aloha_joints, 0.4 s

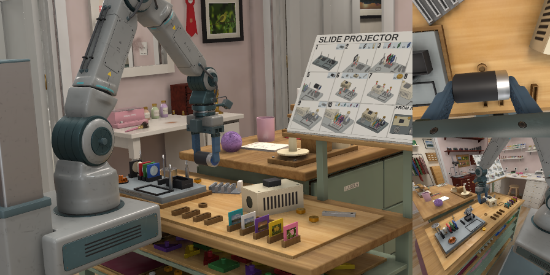R joints -6 23 -4 115 2 42 7, 507 19 155, 0 0 -100, -11 -99 0, 69. Torso joints 509. Base. Camera -792 -1128 505, 74 65 -17, 65 -75 -5
[-0.106, 0.410, -0.075, 1.999, 0.041, 0.739, 0.118, 0.63, 0.509, 0.000, 0.000, 0.000]

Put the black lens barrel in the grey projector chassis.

[-0.310, 0.504, -0.042, 1.850, 0.031, 0.790, 0.360, 0.54, 0.509, 0.000, 0.000, 0.000]
